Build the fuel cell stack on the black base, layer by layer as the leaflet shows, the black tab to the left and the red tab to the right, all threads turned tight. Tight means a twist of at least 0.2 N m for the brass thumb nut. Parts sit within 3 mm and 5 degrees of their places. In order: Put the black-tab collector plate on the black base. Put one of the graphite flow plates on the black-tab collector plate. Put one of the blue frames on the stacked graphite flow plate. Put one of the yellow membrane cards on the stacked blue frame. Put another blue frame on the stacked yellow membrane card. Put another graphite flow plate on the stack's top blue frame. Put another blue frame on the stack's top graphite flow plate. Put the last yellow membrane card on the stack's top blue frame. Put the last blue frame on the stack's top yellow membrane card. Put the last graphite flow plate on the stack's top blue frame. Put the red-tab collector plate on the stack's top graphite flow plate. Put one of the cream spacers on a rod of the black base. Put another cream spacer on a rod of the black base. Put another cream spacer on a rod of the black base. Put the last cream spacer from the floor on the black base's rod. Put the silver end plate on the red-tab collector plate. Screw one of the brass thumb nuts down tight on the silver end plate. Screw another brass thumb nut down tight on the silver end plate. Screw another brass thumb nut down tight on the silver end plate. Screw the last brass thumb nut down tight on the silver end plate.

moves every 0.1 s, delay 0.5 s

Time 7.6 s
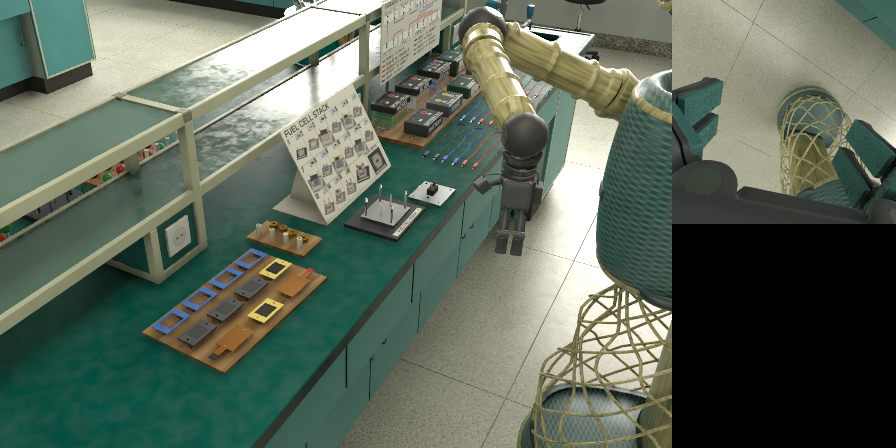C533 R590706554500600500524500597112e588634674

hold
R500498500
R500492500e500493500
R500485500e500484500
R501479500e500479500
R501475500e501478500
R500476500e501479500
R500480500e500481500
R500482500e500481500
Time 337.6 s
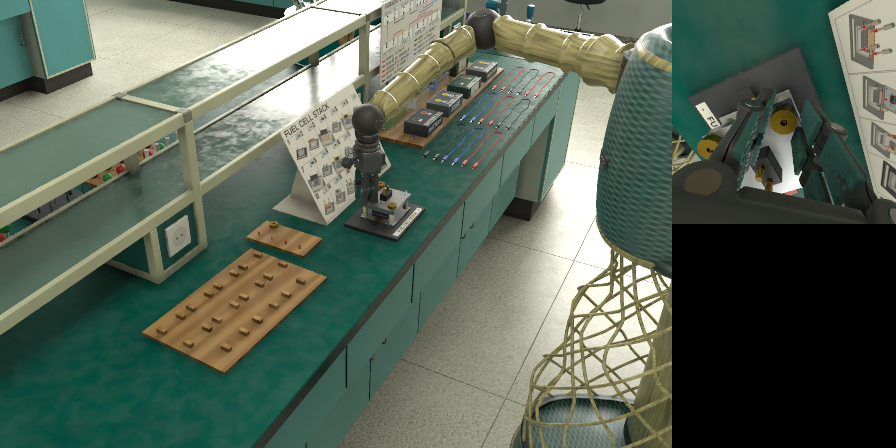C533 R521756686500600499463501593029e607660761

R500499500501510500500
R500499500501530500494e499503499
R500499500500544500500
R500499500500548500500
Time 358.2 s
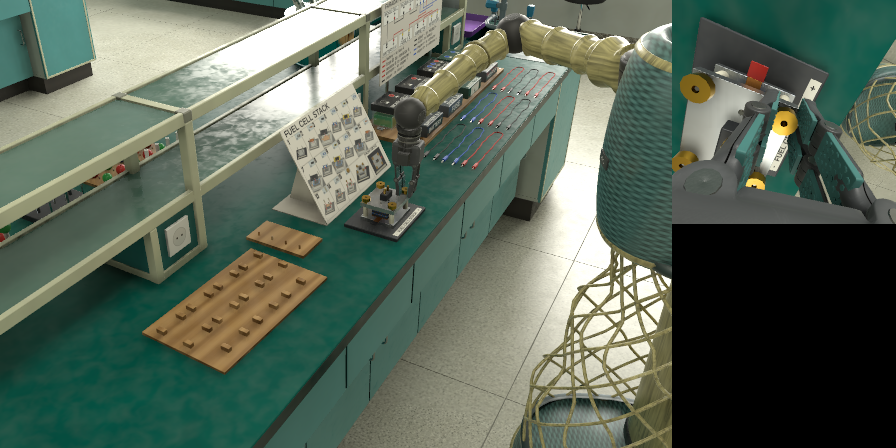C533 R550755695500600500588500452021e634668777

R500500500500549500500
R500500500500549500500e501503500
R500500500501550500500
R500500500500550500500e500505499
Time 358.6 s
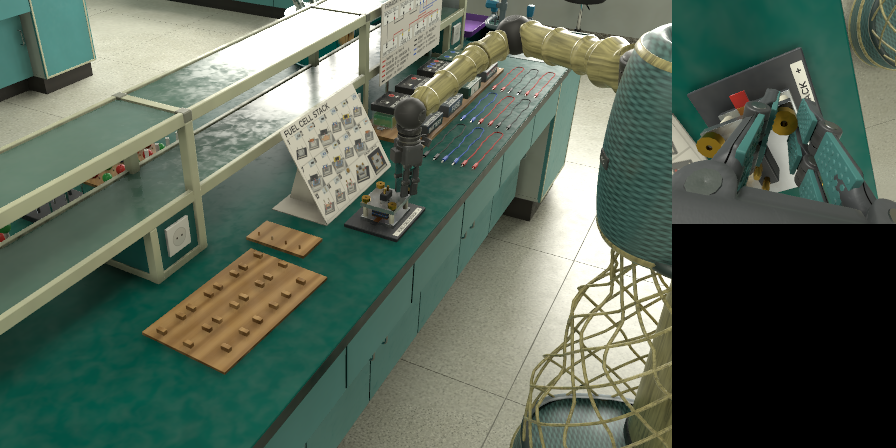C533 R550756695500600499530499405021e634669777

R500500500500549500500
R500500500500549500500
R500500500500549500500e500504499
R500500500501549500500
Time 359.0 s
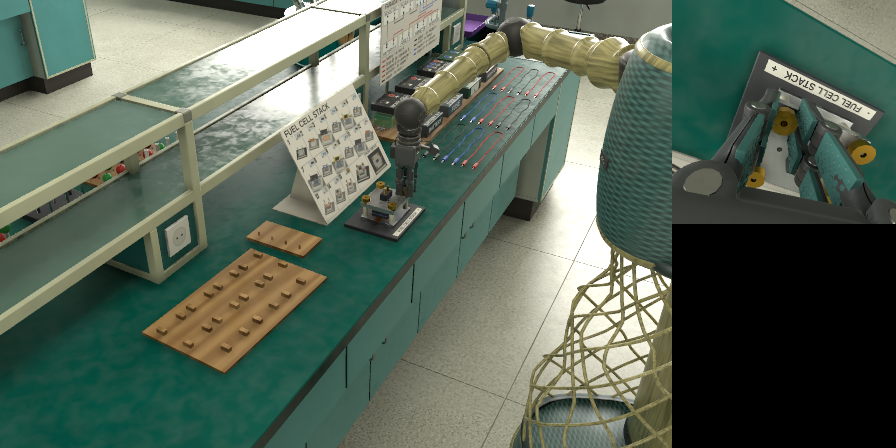C533 R550756695500600500456500410021e635671777

R500500500500549500500
R500500500500540500500e501503500
R500500500501520500500
hold
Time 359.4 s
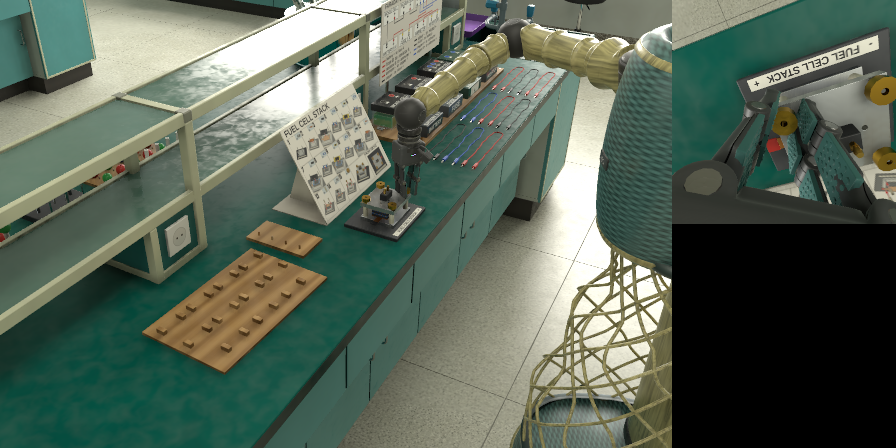C533 R550756695500600499406500466021e635672777

hold
R500500500500500500510
R500500500500500500508
hold
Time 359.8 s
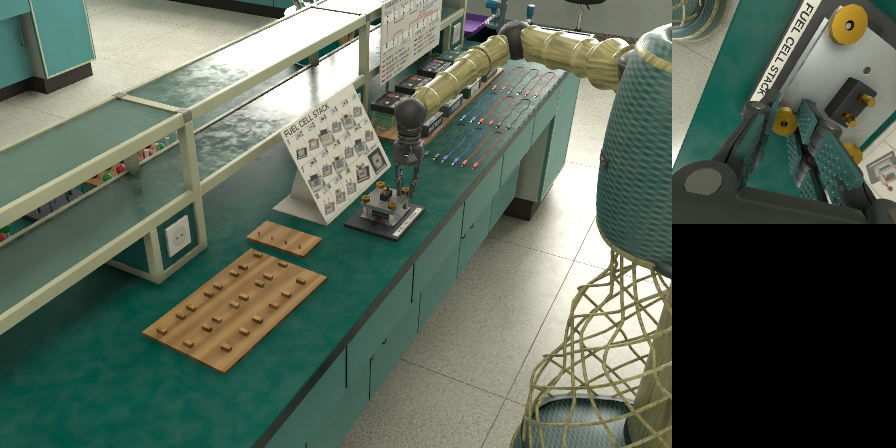C533 R550756695500600500404500528021e636673777

hold
R500499498500497500500
R501499499500481500500
R501500499500462500500
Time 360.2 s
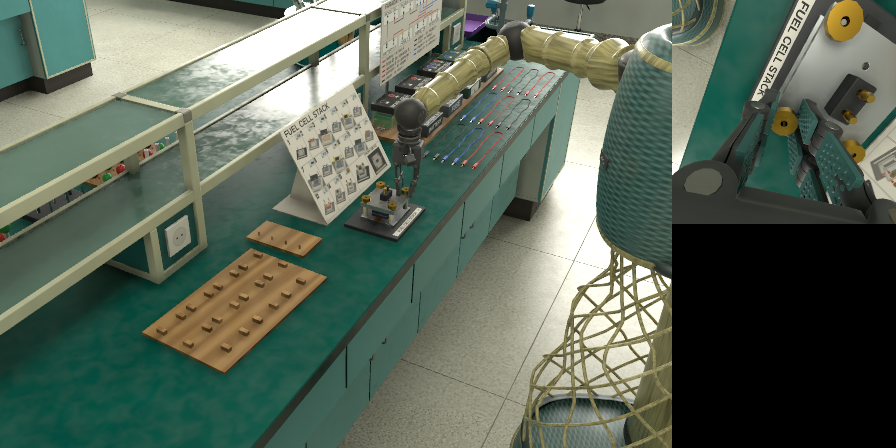C533 R550756696500600500405500530028e636673777

R500500499500452500500e498499499
R500500499500451500500
R500500500500451500500
R500499500500451500500e500499500
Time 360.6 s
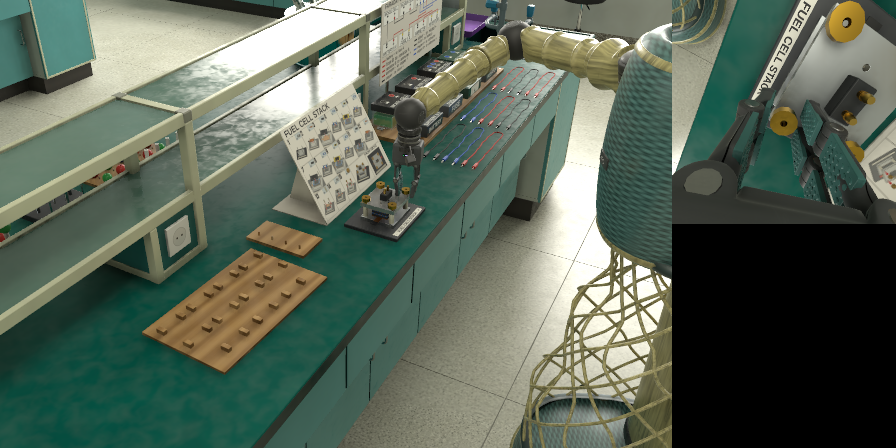C533 R550756695500600500403500524029e636673777

R500499499500450500500
R501500499500451500500
R500499499500451500500
R500500499500451500500e498498499
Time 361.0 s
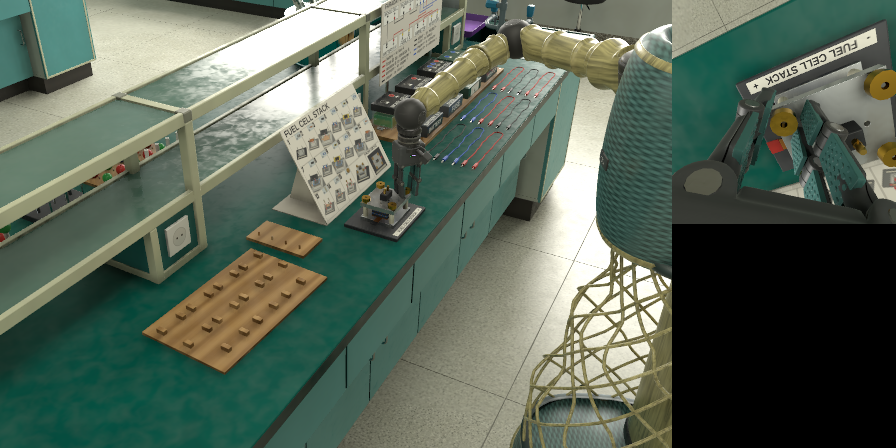C533 R550756695500600500411500455029e635672777

R500499500500451500500
R500500500500450500500
R500499500500450500500e500499500
R500499499500451500500
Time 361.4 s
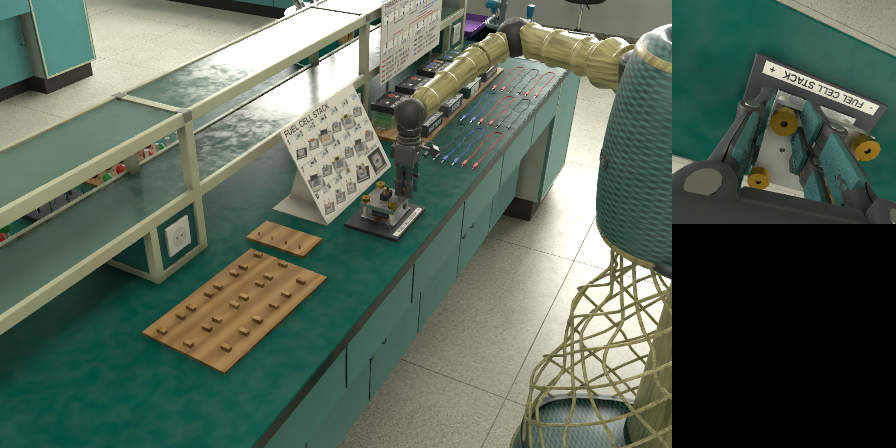C533 R550756695500600500467500406029e635671777

R501500499500451500500
R500500499500451500500e498498499
R500499500500451500500
R500499500500451500500
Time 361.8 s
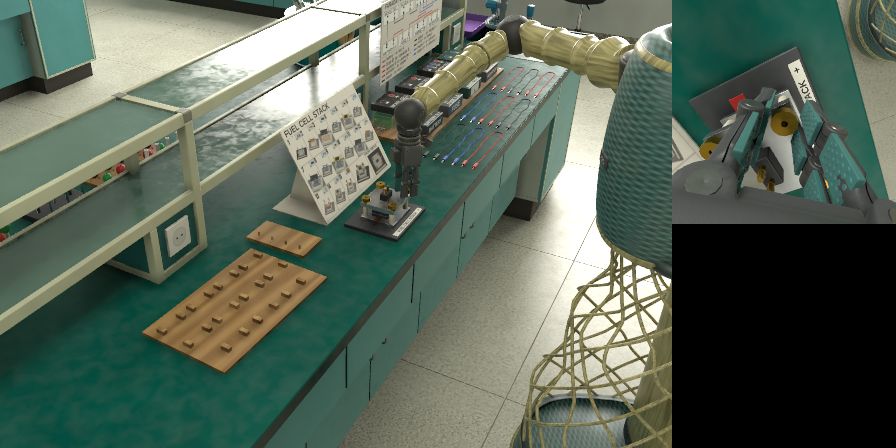C533 R550756695500600500542500409029e634669777

R500499500500451500500e500499500
R500500499500450500500
R500500499500450500500
R500500499500451500500
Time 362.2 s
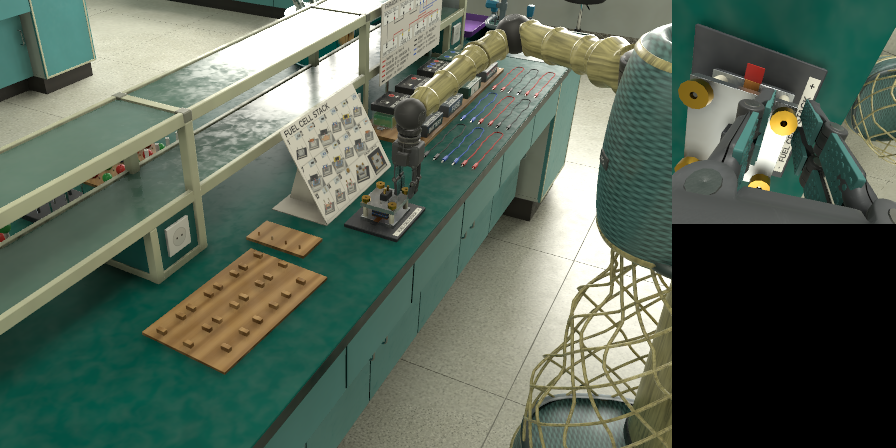C533 R550756695500600500593500462029e634668777

R500499499500451500500e500500500
R501500500500451500500
R501500500500451500500
R500499500500451500500
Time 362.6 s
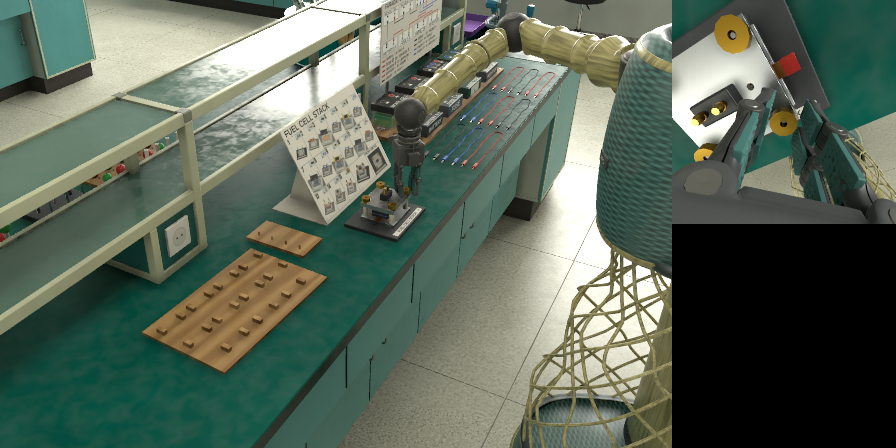C533 R550756695500600500593500537029e634667777

R500499499501451500500e499497500
R500499499500451500500
R500500499500458500500
R500500500500478500500
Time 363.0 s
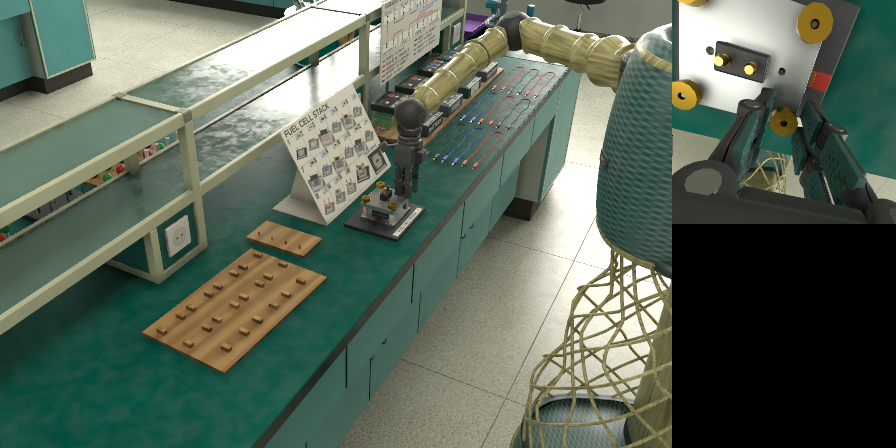C533 R550756695500600499542500591029e633666777

R500500499500494500500
hold
R500499499500500500488
hold
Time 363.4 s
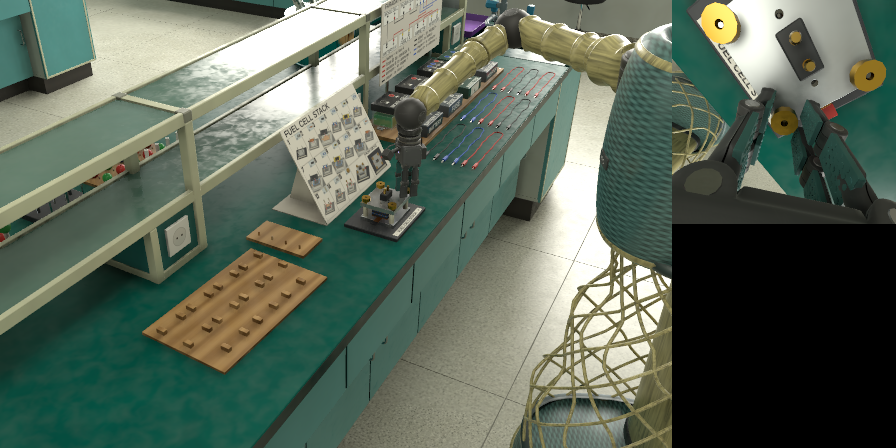C533 R550756695500600500469500595029e633664777

hold
hold
R500499499500508500500e502504501
R500499499500528500500
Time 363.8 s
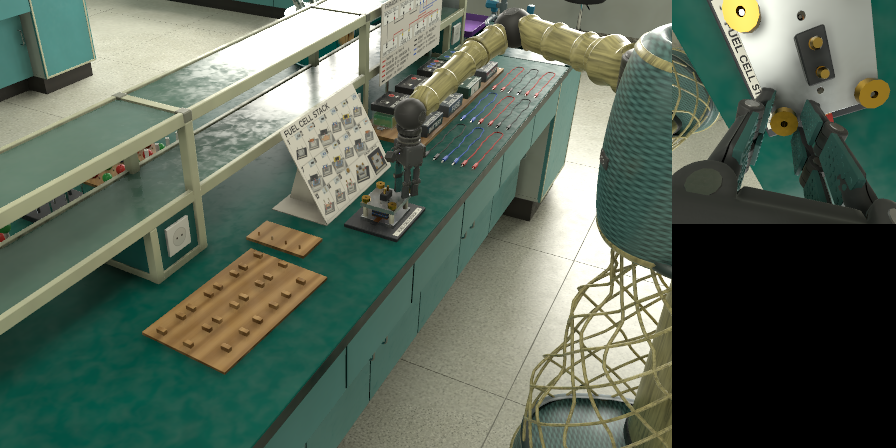C533 R550756695500600500458500591029e632663776

R500499499500544500500
R500499499500549500500e502503501
R500499500500549500500
R500499500500549500500
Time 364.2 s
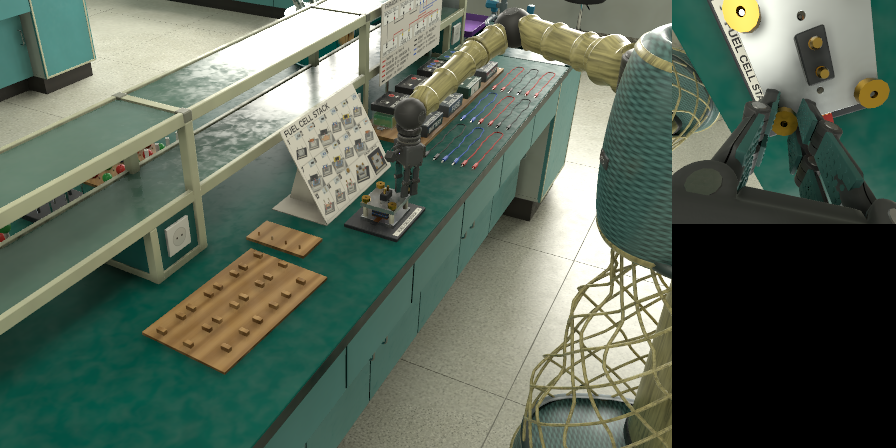C533 R550756695500600500459500591021e632663776

R500499500501549500500e502504501
R500499499501549500500
R500499500500550500500
R500499500500550500500
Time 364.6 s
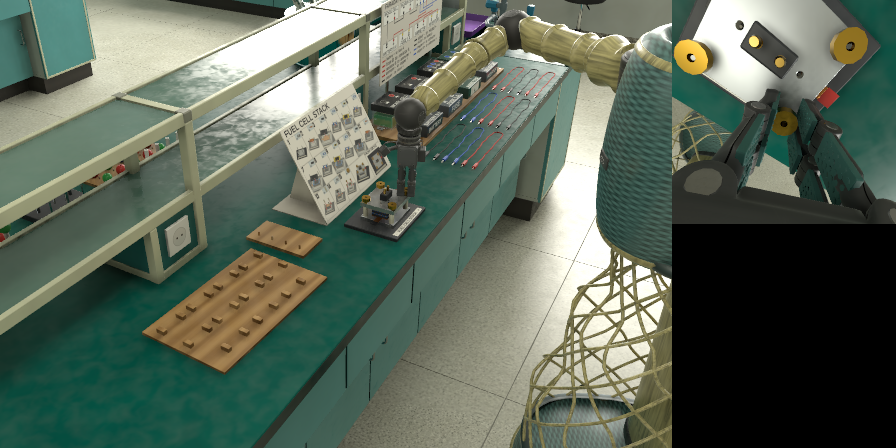C533 R550756695500600500523500597021e633665777

R500499500500549500500e501505500
R500499500500549500500
R500499500500550500500
R500499500500549500500e501503500
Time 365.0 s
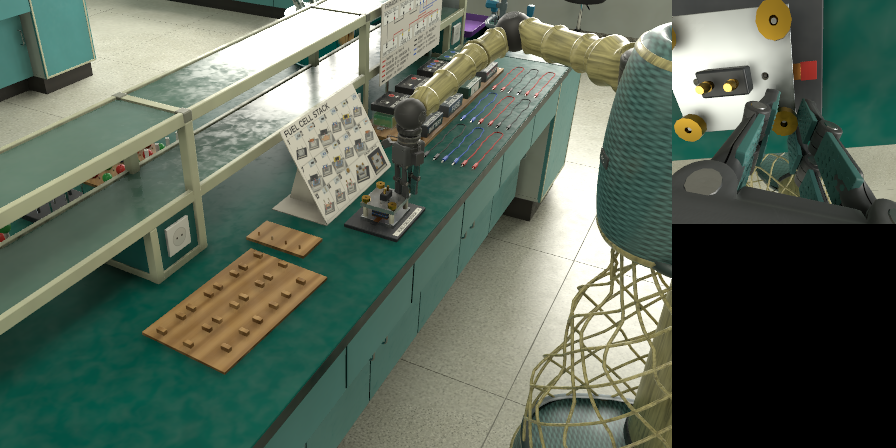C533 R550756695500600500584500555021e633666777

R500499500500549500500
R500499500500549500500
R500499500500549500500e501503500
R500499500500550500500
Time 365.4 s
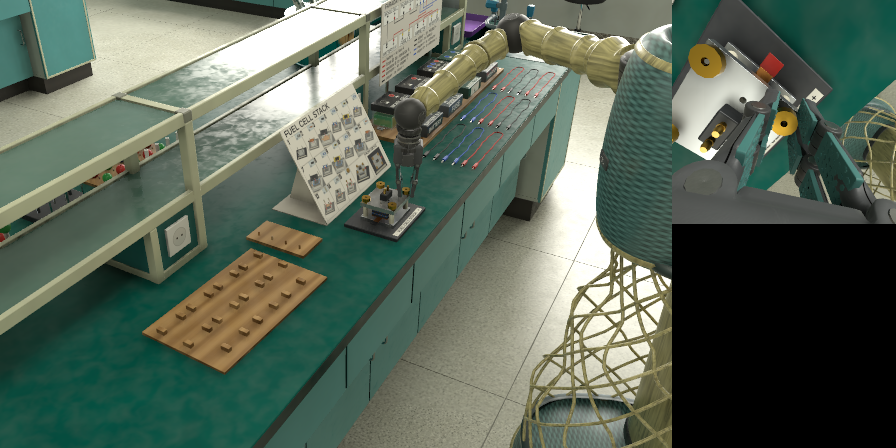C533 R550756695500600500598500482021e634668777

R500499500500550500500e501503500
R500499500500549500500
R500499500500549500500e501504500
R500499500500550500500
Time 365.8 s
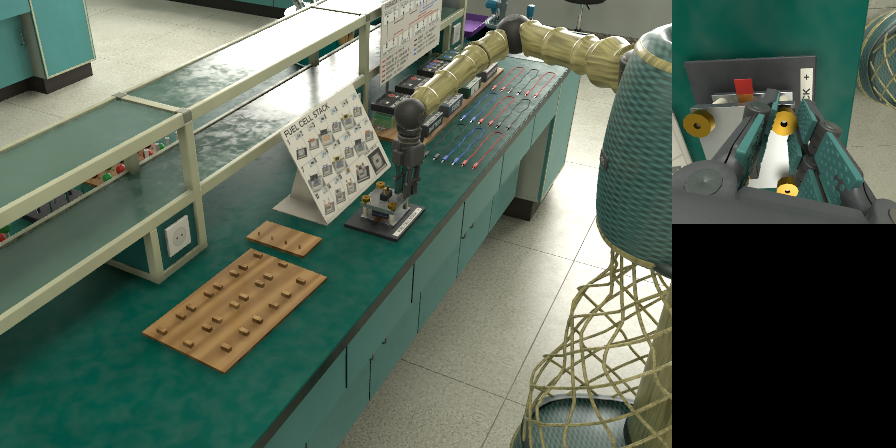C533 R550756695500600500559500419021e634668777

R500499500500550500500
R500499500500549500500e500504499
R500499499500549500500
R500499500500549500500
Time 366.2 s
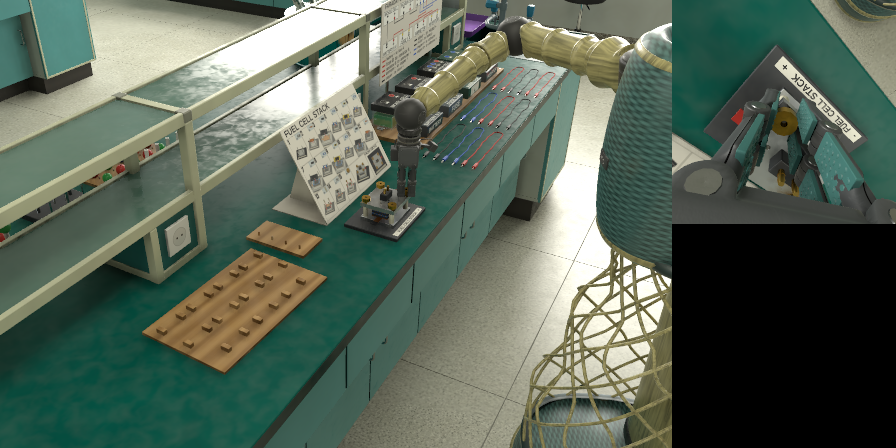C533 R550756695500600500487500401021e635670777

R500499500500549500500e501503500
R500499500500550500500
R500499500500549500500e502506500
R500499500500534500500
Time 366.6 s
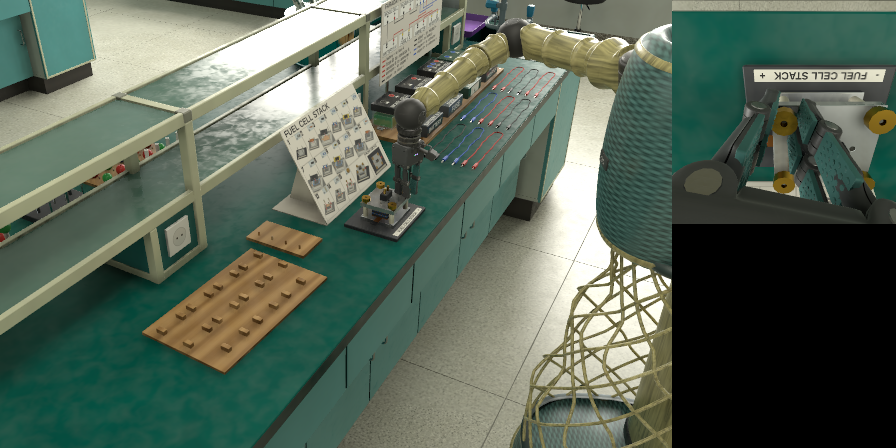C533 R550756695500600500422500438021e635672777

R500499500500514500500
hold
hold
R500499499500499500510
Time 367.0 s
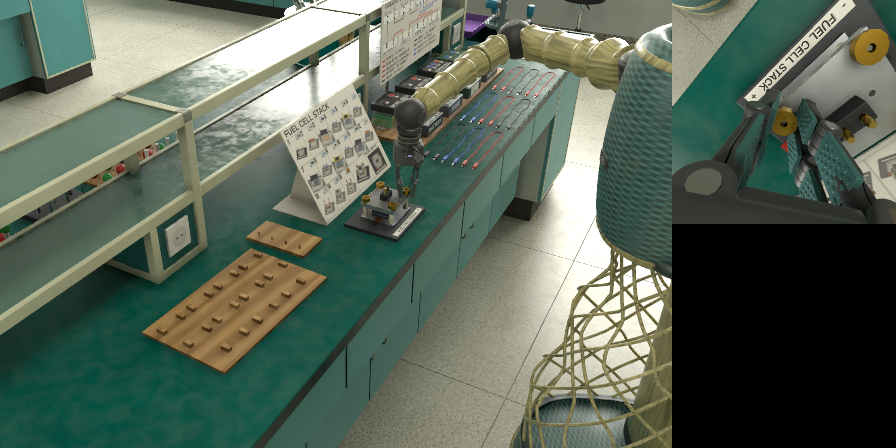C533 R550756695500600500400500509021e635673777

R500499499500499500508
hold
hold
R501500500500494500500
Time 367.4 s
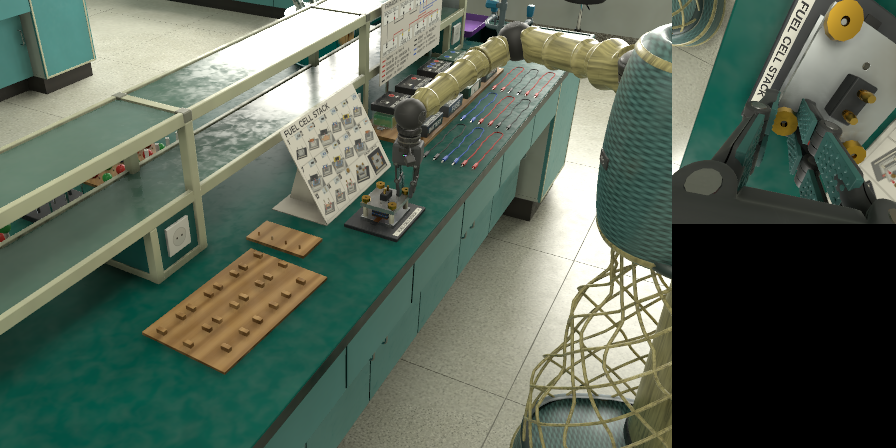C533 R550756695500600500405500530021e636674777

R501500500500475500500
R500499499500458500500
R500499499500451500500e498498499
R500499499501450500500
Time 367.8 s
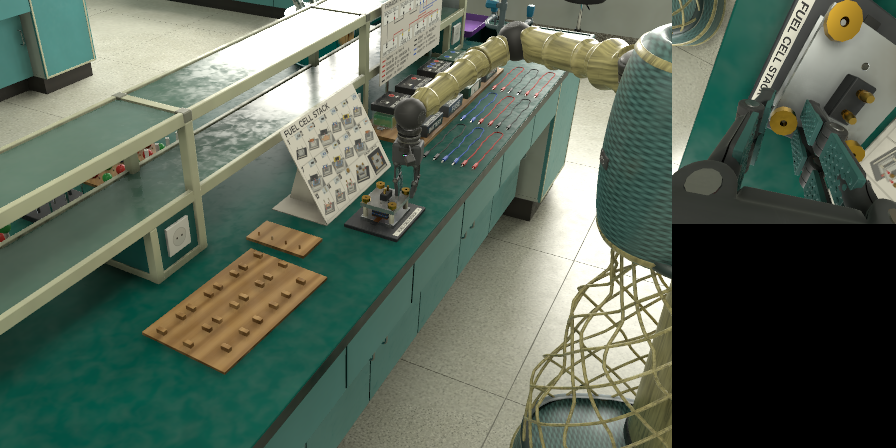C533 R550756695500600500405500530029e636674777

R500500500500451500500
R500500500500451500500e500499500
R500499499500451500500
R501499499500451500500
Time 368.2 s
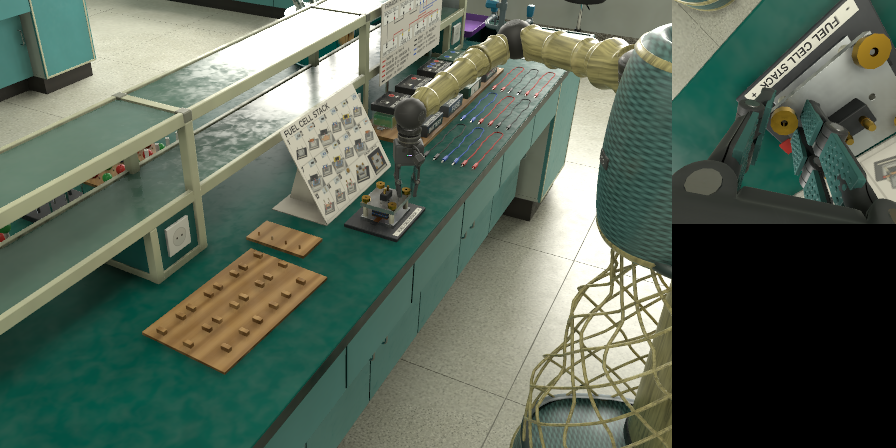C533 R550756695500600499401500485029e635673777

R500499499500450500500
R500500499500450500500e501499501
R500499500500451500500
R500500500500451500500
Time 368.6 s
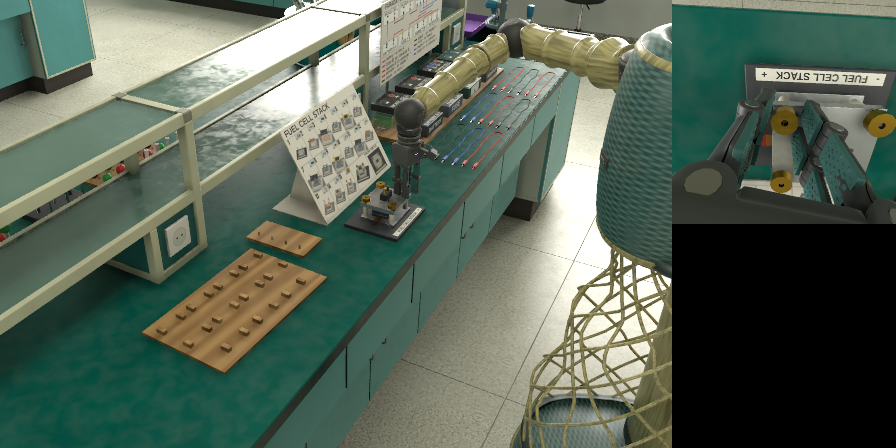C533 R550756695500600500439500421029e635672777

R500499499500451500500
R500499499500451500500e500500500
R500500499500451500500
R501500500500450500500
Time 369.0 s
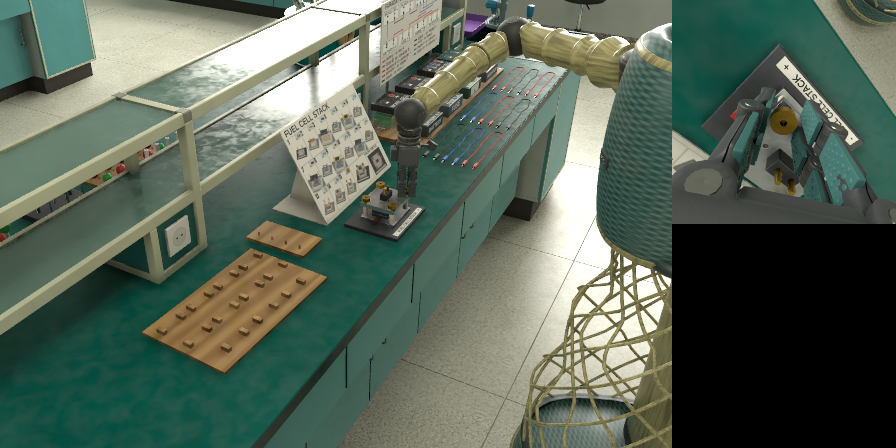C533 R550756695500600500510500401029e634670777

R500499500500450500500
R500499499500451500500e498498499
R500500499500451500500
R500500500500451500500
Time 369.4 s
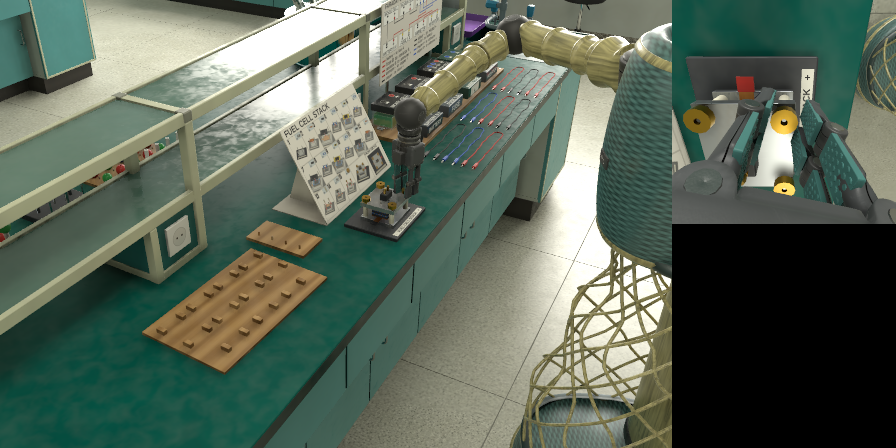C533 R550756695500600500576500435029e634669777

R500499500500451500500e500498500
R500499499501451500500
R500500499501451500500
R500500499500451500500e500500500
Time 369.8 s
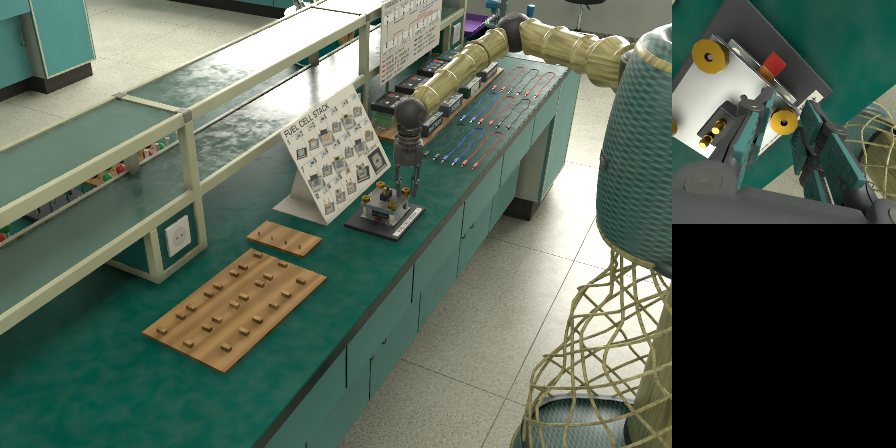C533 R550756695500600500600500506029e634667777

R501500500500451500500
R501500500500450500500
R500499500500451500500
R499499499500451500500e500500500
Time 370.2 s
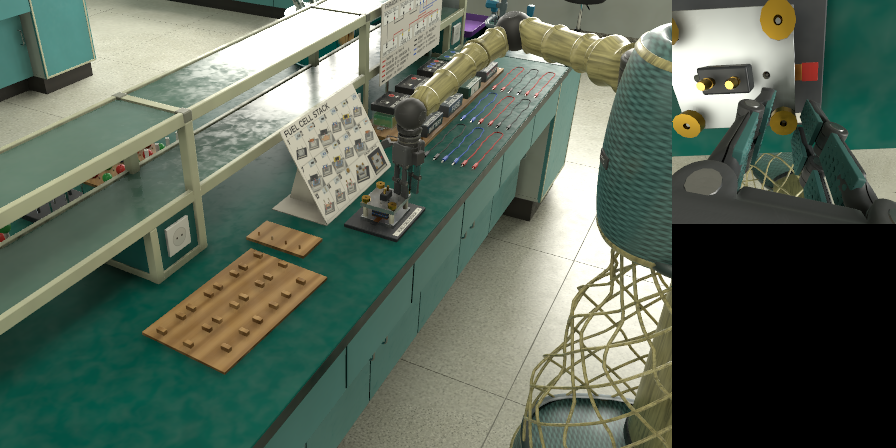C533 R550756695500600500568500573029e633666777

R500500499500464500500
R501500500500484500500
hold
R500499499501500500488
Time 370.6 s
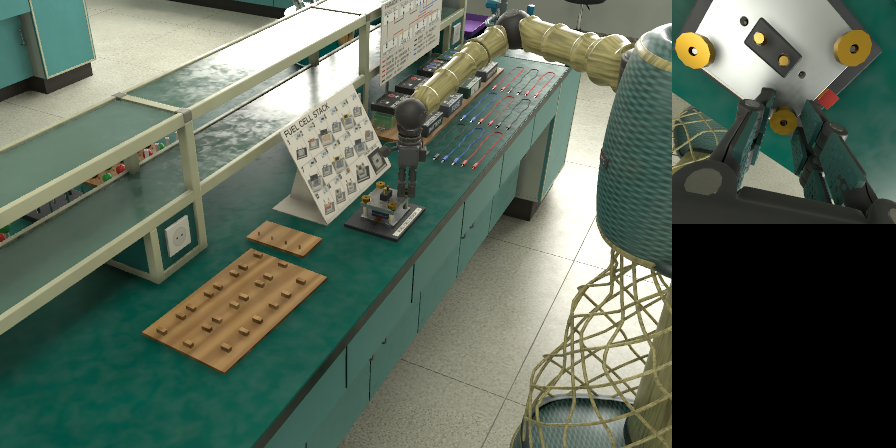C533 R550756695500600500499500600029e633665777

hold
hold
hold
hold
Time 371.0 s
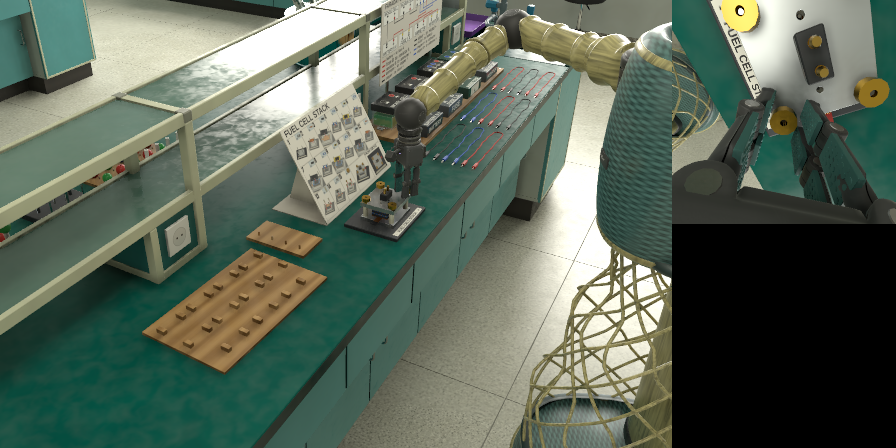C533 R550756696500600499458501591029e633665777

R500500499500514500500
R500500499500534500500
R500500499500545500500
R500500500500549500500e502504501
R500500500500550500500
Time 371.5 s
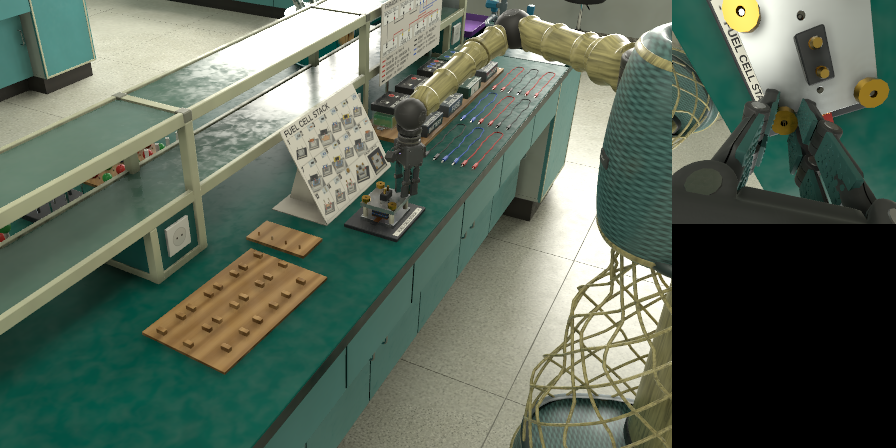C533 R550756695500600500458500591021e633664777

R500500500500549500500
R500500500500549500500e501504500
R500499500500550500500
R500499500500550500500
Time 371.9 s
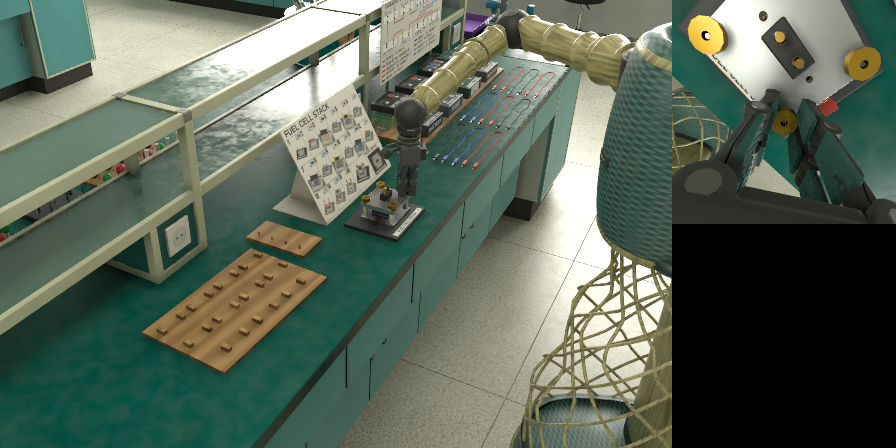C533 R550756695500600500500500600021e632664776

R500499500500549500500e501503500
R500499500500549500500
R500499500501549500500e502505501
R500499500501549500500
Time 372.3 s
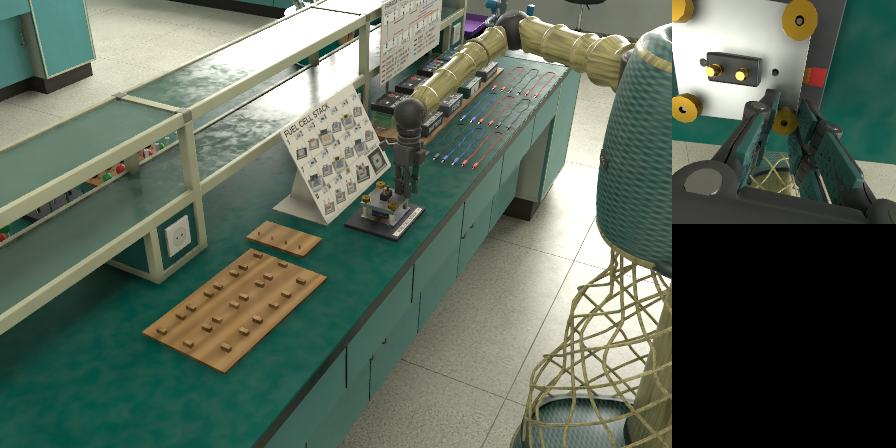C533 R550756695500600500569500572021e633666777

R500499500500550500500
R500499500500550500500
R501499500501549500500e502503501
R501499500501549500500
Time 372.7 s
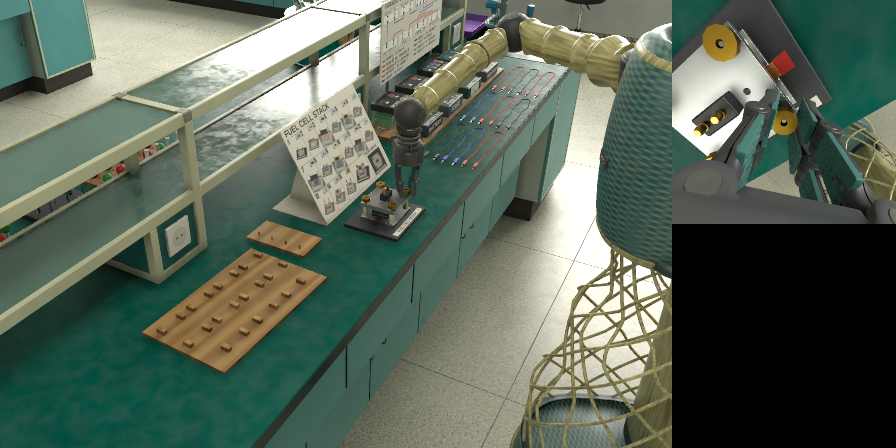C533 R550756695500600499600500505021e634667777

R501499500500549500500
R501499500500550500500e502506500
R501499500501550500500
R501499500501549500500
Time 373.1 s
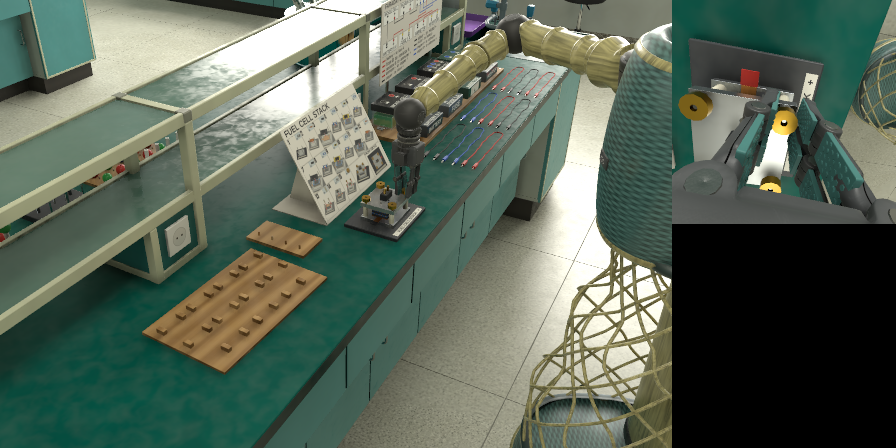C533 R550756695500600499575499434021e634668777

R500499499500549500500
R500499499500549500500e501504500
R501499499500549500500
R501499500500549500500
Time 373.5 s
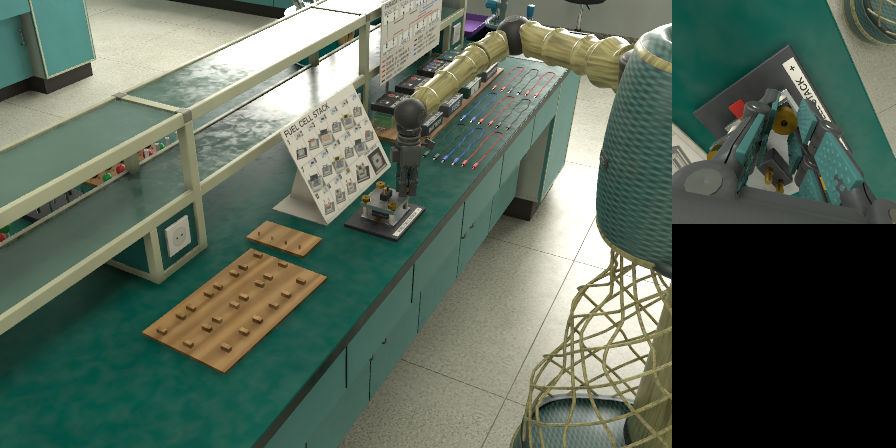C533 R550756695500600499509499400021e635670777

R501499500500550500500e500504499
R500499499500550500500
R500499499500549500500
R500499499500546500500e501504500
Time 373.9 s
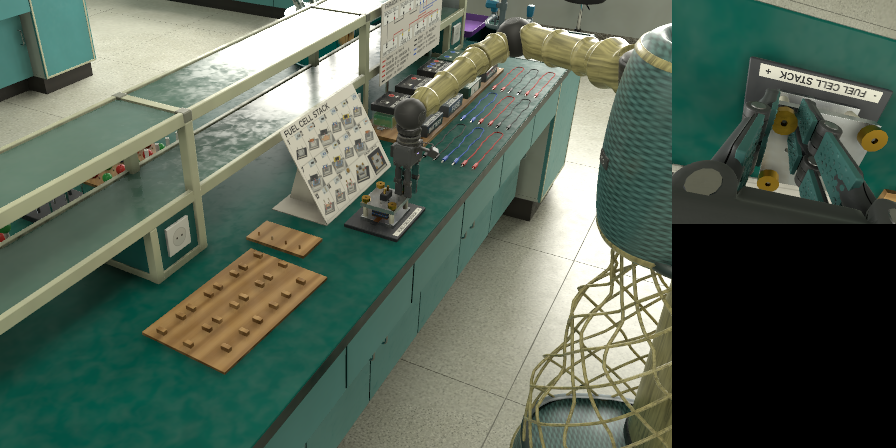C533 R550756695500600500438500421021e635671777

R500499500500528500500
R500499500500509500500
hold
hold
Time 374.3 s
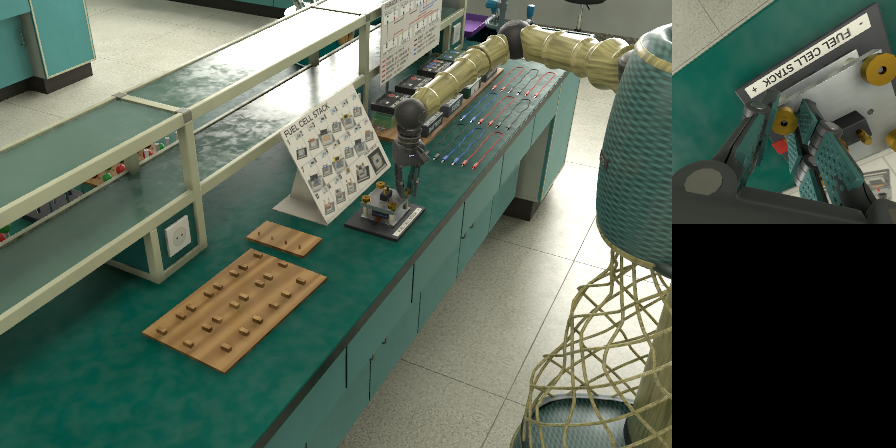C533 R550756695500600500401500486021e635673777

R500499499500500500510
R500499499500500500508
hold
hold
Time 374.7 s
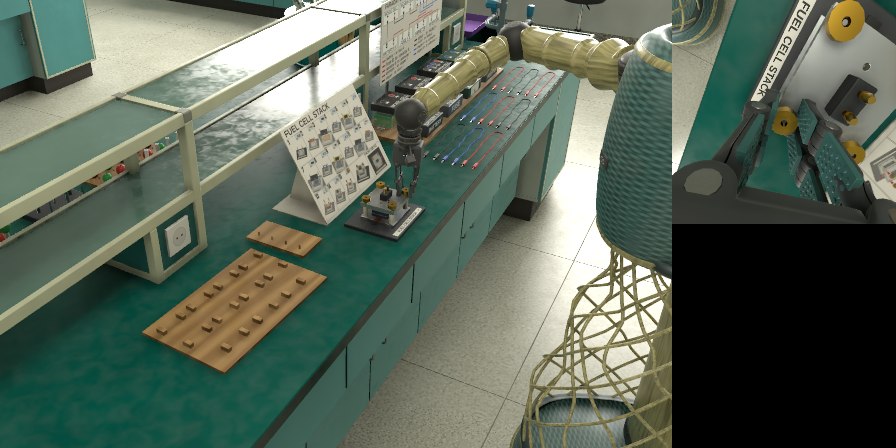C533 R550756695500600500405500530021e636674777

R501500500500496500500
R501500500500479500500
R500499499500460500500
R499499499500452500500e498498499
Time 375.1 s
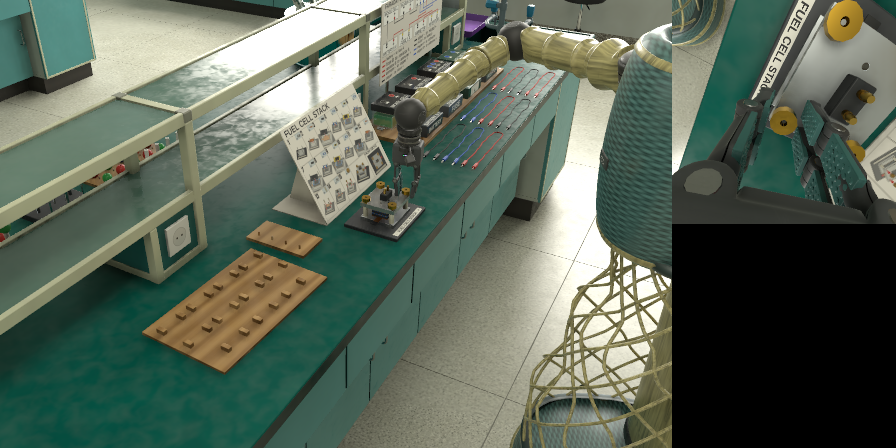C533 R550756695500600500405500530029e636674777

R500500499500451500500
R501500500500451500500
R501499500500451500500e500499500
R500499499500451500500
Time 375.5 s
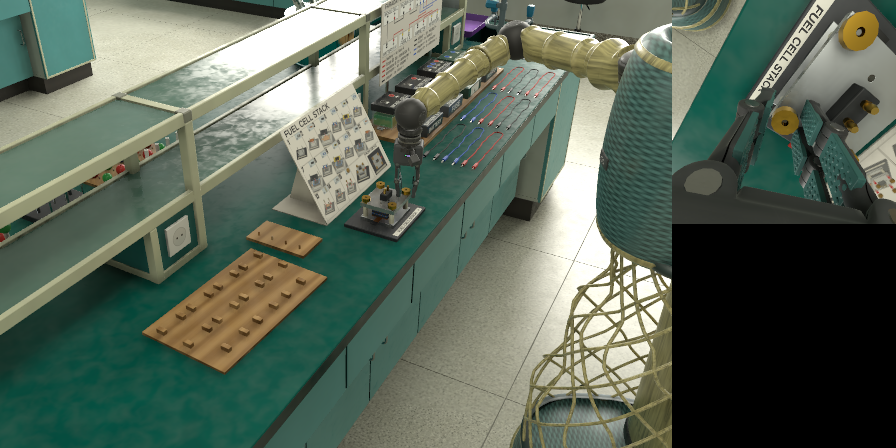C533 R550756695500600500400500508029e636673777

R500500499500451500500
R499499499500450500500
R500499499500450500500e499497500
R500499499500451500500
